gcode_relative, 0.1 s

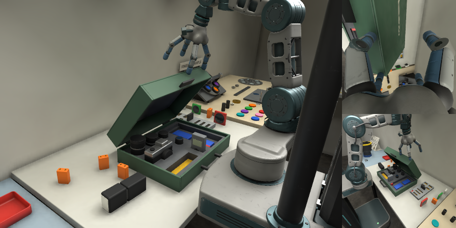R 477 -237 361, 33 0 -94, 66 -71 23, 151, tips 0 -83 159, 86 0 157, 0 87 157, -83 0 158. Base. Camera -91 680 563, 53 -76 -38, -81 -58 4

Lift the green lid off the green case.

G91 G1 X-15.2 Y0.3 Z-9.7 A0.0 B0.0 C0.0 S147.5
M100 (thumb) 0.0 -0.5 -0.9
M100 (ring) -1.0 0.0 -0.1
